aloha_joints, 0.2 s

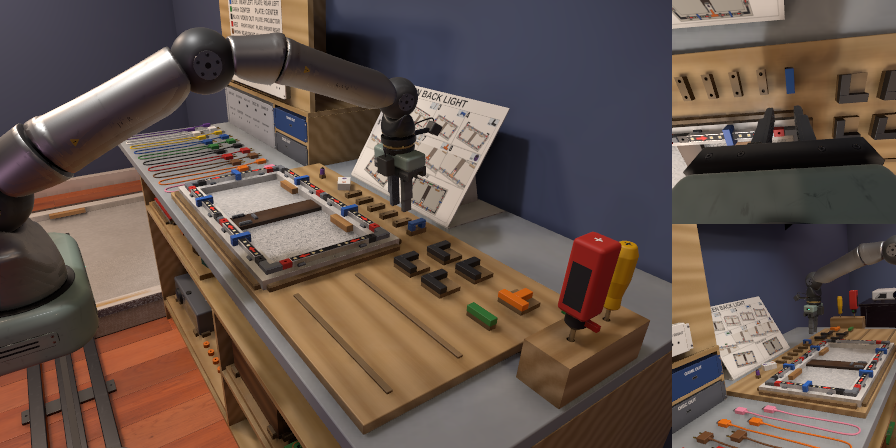R joints 10 56 0 53 1 64 -10, 745 -112 96, 11 1 -99, 1 -100 0, 28. Torso joints 453. Camera 133 -839 502, 47 76 -44, 85 -53 0
[0.167, 0.984, 0.004, 0.924, 0.022, 1.125, -0.180, 0.25, 0.453]

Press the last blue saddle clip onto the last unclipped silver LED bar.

[0.174, 1.132, 0.004, 0.659, 0.021, 1.233, -0.185, 0.25, 0.453]
